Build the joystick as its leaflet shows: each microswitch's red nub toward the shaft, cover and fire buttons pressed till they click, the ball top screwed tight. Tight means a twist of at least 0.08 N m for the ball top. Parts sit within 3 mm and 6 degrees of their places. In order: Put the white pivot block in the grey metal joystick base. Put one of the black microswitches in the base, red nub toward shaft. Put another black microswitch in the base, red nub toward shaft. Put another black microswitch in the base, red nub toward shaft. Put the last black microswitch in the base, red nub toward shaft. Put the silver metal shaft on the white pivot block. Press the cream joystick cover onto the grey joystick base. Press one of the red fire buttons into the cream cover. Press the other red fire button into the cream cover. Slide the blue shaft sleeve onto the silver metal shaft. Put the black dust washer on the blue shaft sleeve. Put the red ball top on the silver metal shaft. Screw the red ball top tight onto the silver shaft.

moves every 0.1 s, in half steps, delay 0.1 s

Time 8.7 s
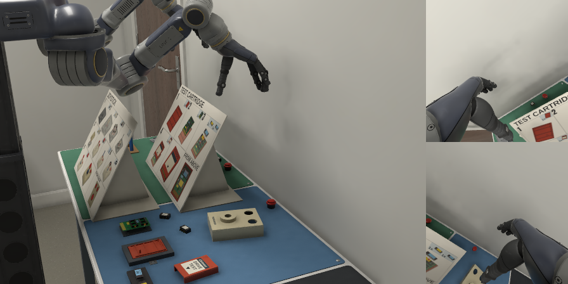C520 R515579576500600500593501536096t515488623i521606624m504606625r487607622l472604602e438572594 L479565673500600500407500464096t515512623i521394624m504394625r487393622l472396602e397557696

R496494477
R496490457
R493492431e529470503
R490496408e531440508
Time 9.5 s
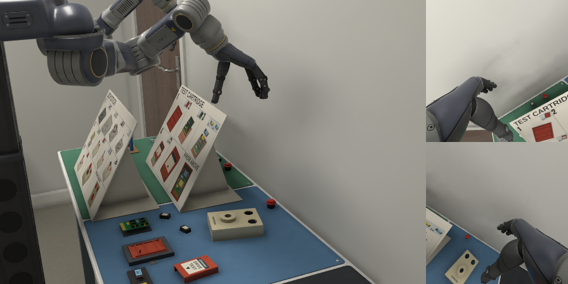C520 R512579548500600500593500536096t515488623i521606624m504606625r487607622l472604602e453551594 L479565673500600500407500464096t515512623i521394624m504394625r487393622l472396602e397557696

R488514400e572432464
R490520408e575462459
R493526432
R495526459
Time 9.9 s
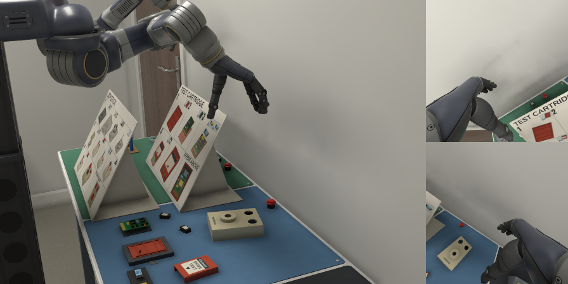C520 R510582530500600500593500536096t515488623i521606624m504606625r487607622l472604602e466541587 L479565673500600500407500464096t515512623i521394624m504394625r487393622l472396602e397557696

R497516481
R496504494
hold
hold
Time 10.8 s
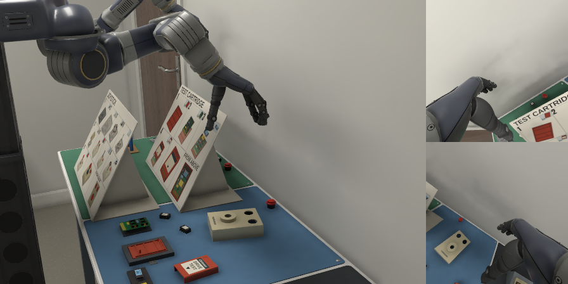C520 R509585524500600500593500536096t515488623i521606624m504606625r487607622l472604602e471542583 L479565673500600500407500464096t515512623i521394624m504394625r487393622l472396602e397557696

hold
Lm500501500
Li498500500m500515500r500508501l500501501
Li496500500m500547485r500538496l502520507
Li495500500m501555465r502563471l505552499
Lm502543453r502554450l507563471
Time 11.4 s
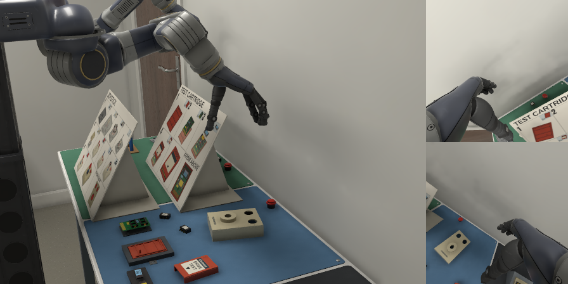C520 R509585524500600500593500536096t515488623i521606624m504606625r487607622l472604602e471542583 L479565673500600500407500464087t515512623i518395624m504427619r487418621l473407607e397557696

Li498500500m502518464r503528451l505543452
Ll502514460
Lm501501494l500500484
Lr500499497l501500498
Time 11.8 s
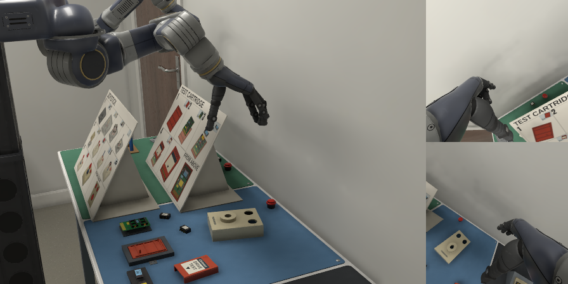C520 R509585524500600500593500536096t515488623i521606624m504606625r487607622l472604602e471542583 L479565673500600500407500464072t515512623i516395624m506456576r490460568l478462563e397557696

L492502503t500492501i500508501r500499498l501500497
L483508517t500488501i500511501l500499497
L470526531t500488501i500512501
R497498497 L461552538t500489498i499513492
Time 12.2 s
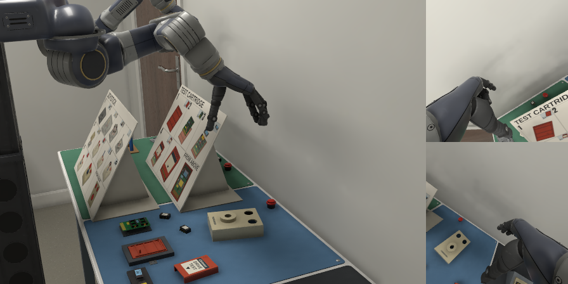C520 R509585524500600500593500536096t515488623i521606624m504606625r487607622l472604602e471542583 L477567676500600500407500464058t515503624i516404625m507456574r490459566l479461560e392561696

L460574540t500489491i500514486e435562485
L463584539t501487483i501512483e434566478
L467590534t500490485i501510489e441570470
L472594528t500489490i501510496e446570463
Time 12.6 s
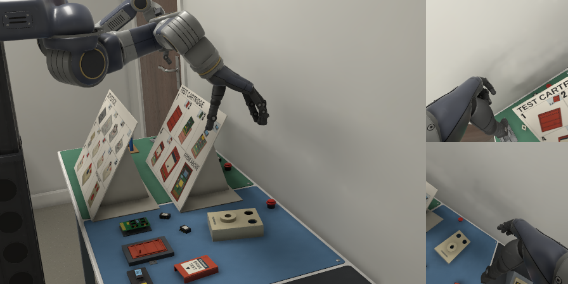C520 R509585524500600500593500536096t515488623i521606624m504606625r487607622l472604602e471542583 L469581684500600500407500464036t516490616i516420612m507456574r490459566l478461560e381572693

L475596525500508500500t500494498i500501499e450566458
L477598521500522500500t501489497i501508497m500500498r500500498l501500498e454562454
L479598520500532500500t501497499i501503500m499500500r500501500l501500500e460554454
L483598517501534498500r500500501e468546457
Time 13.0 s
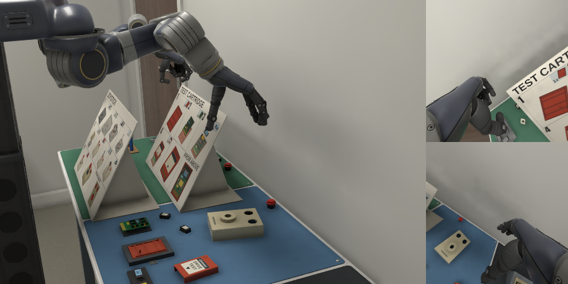C520 R509585524500600500593500536096t515488623i521606624m504606625r487607622l472604602e471542583 L463606691500600499403499475019t516477606i517429606m507456574r490459565l479461559e367590681

L486600514503534499500t500501500m500500501l500500501e477540461
L487600512503536499500i500502500e487534467
L488600508500536500500t500491498i501510496m500500498r500500498l500500498e496528473
L491602507500534500500t500499500i499500500m500501500r500501500l500500499e506524481
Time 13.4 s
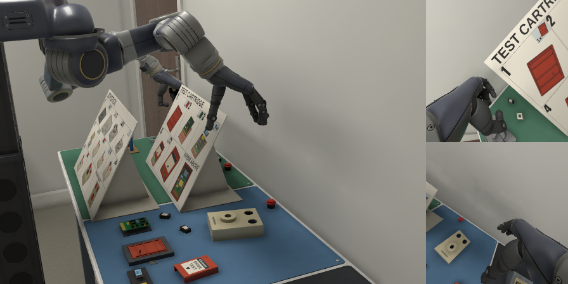C520 R509585524500600500593500536096t515488623i521606624m504606625r487607622l472604602e471542583 L461629695500600500400500501018t517477606i517432608m506456574r490459566l479461560e364597674

L493594506501532498500i499497501l500500501e512518487
R499500497 L495582502501528498500i499494502m500500501r500500501l500500501
L496562499502522501500
L496542499502516501500
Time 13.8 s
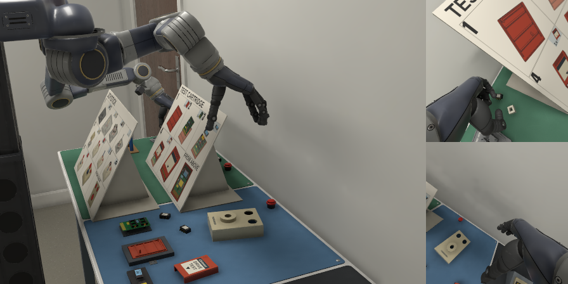C520 R509585524500600500593500536096t515488623i521606624m504606625r487607622l472604602e471542583 L459649696500600499403500524017t517475606i517431608m506457574r490460566l479461560e366601671

L498524499503510499500
L498514499501506498500
L499508497
hold
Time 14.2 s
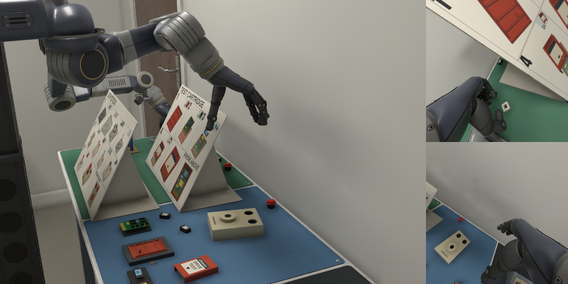C520 R509585524500600500593500536096t515488623i521606624m504606625r487607622l472604602e471542583 L459654696501600500405501531017t517476606i517430608m506456574r490460566l479461560e367602671

hold
hold
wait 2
L498496495
hold
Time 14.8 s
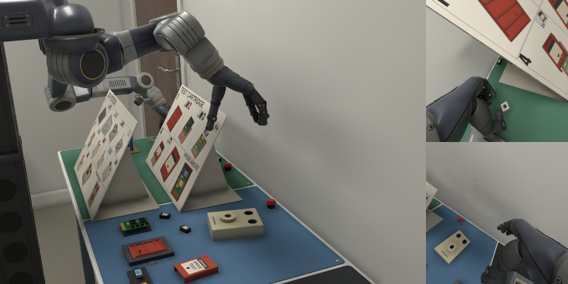C520 R509585524500600500593500536096t515488623i521606624m504606625r487607622l472604602e471542583 L459655696501600500405501531017t517476606i517430608m506456574r490460566l479461560e368602671

hold
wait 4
L500510500
L500524500
L501532498500502500500
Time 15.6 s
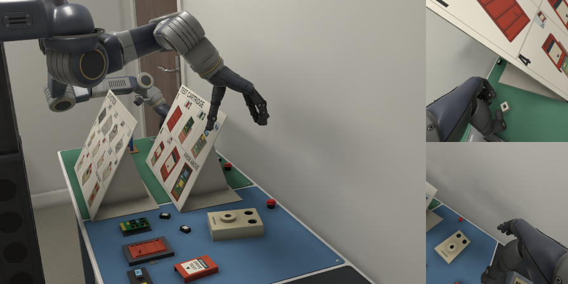C520 R509585524500600500593500536096t515488623i521606624m504606625r487607622l472604602e471542583 L459656696501600500405501531017t517476606i517430608m506456574r490460566l479461560e368602671

L501532498
L501528498e508502501
L499522497502500501500
L498512499
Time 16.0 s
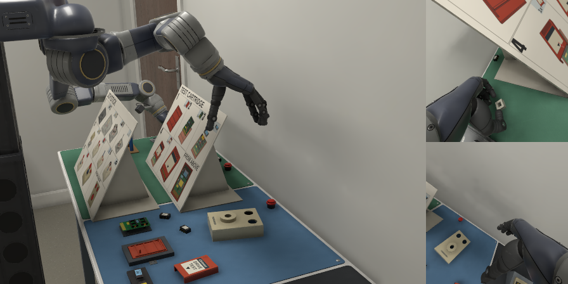C520 R509585524500600500593500536096t515488623i521606624m504606625r487607622l472604602e471542583 L460663696500600499405501532017t517476606i517430608m506456574r490460566l479461560e369604670

hold
hold
Lt501496500i501504500
Li501505500
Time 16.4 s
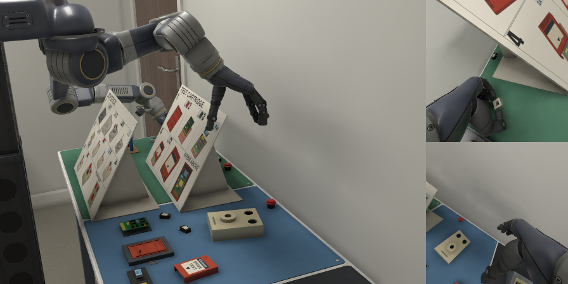C520 R509585524500600500593500536096t515488623i521606624m504606625r487607622l472604602e471542583 L460665696500600500405500532016t517475606i517431608m506456574r490460566l479461560e370604669

Lt501496500
Li500505500
Lt500498500i500505500
Lt500498500i501505500
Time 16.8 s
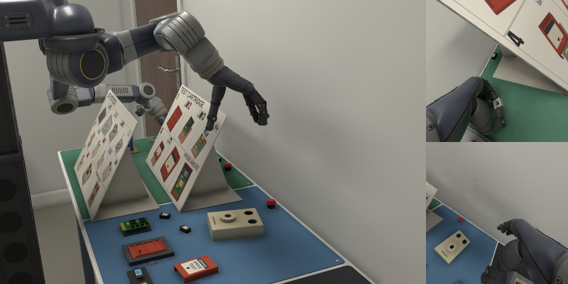C520 R509585524500600500593500536096t515488623i521606624m504606625r487607622l472604602e471542583 L460665696500600500405500532010t518471606i518437608m506456574r490460566l479461560e370604669

Lt500497500i501505500
Lt500501500i500501499
Lt500498499i500503498m500500498r500500498l500500499
Lm500500497r500500497l501500497
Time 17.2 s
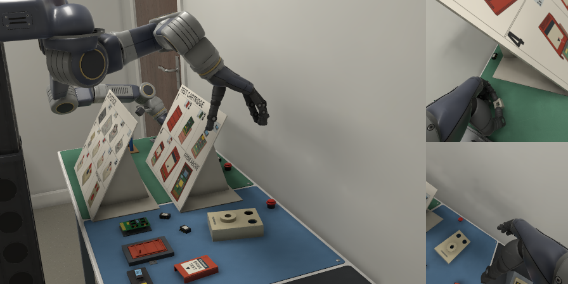C520 R509585524500600500593500536096t515488623i521606624m504606625r487607622l472604602e471542583 L460665696500600500405500532008t518471606i518439608m506457574r490460566l479461560e370604670

Lt500496499i500504499m500500497
Lm500500497r500500497l501500497
Li501505498m500500497r500500497l500500498
Lm500500497l500500498
